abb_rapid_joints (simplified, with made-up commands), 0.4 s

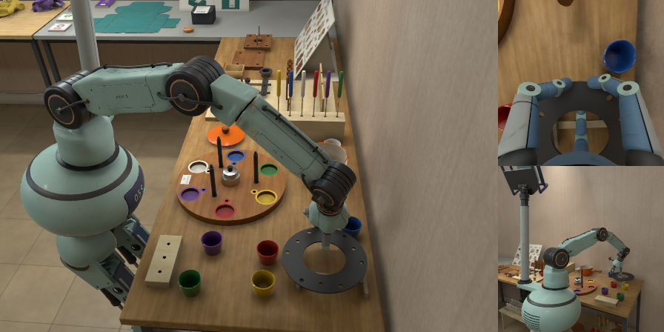R joints 21 61 56 26 65 1, 618 -144 63, 3 37 -93, 83 -53 -18, 36, tips 0 -24 144, 21 8 143, -27 16 146. Torso joints 298. Base. Camera 518 -928 882, -9 78 -62, 100 9 -3
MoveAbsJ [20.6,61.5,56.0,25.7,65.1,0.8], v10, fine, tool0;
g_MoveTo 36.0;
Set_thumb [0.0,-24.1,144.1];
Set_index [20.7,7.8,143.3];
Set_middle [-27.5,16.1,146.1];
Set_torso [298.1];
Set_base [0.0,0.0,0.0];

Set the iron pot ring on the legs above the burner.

MoveAbsJ [17.1,47.0,80.5,28.7,53.0,3.0], v300, fine, tool0;
g_MoveTo 21.9;
Set_thumb [0.0,-22.1,143.4];
Set_index [16.9,15.3,143.3];
Set_middle [-14.5,5.9,140.7];
